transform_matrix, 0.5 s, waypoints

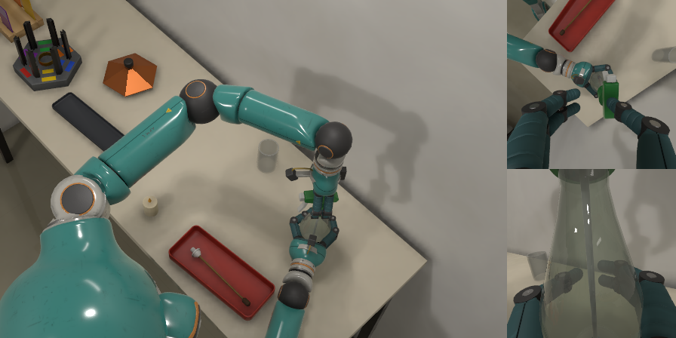R 577 217 97, 60 80 0, 80 -60 -1, 20, tips 0 -21 139, 12 16 138, -12 17 138. L 522 154 288, 0 0 -100, 31 95 0, 37, tips 0 31 145, 12 -24 147, -12 -24 147. Base. Camera 63 -516 1607, 22 50 -84, 94 -33 5
right matrix: 0.007 0.797 0.604 0.577 -0.002 -0.604 0.797 0.217 1.000 -0.007 -0.002 0.097; gripper: 0.020; thumb: 0.000 -0.021 0.139; index: 0.012 0.016 0.138; middle: -0.012 0.017 0.138
left matrix: -0.950 0.313 0.000 0.522 0.313 0.950 0.002 0.154 0.000 0.002 -1.000 0.288; gripper: 0.037; thumb: 0.000 0.031 0.145; index: 0.012 -0.024 0.147; middle: -0.012 -0.024 0.147
base: 0.000 0.000 0.000

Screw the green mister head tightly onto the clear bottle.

right matrix: 0.006 0.797 0.603 0.577 -0.007 -0.603 0.797 0.216 1.000 -0.009 0.002 0.093; gripper: 0.006; thumb: 0.000 0.008 0.124; index: 0.012 -0.002 0.130; middle: -0.012 -0.001 0.130
left matrix: -0.993 0.121 -0.002 0.553 0.121 0.993 0.001 0.183 0.002 0.000 -1.000 0.296; gripper: 0.040; thumb: 0.000 0.029 0.146; index: 0.012 -0.028 0.147; middle: -0.012 -0.028 0.147
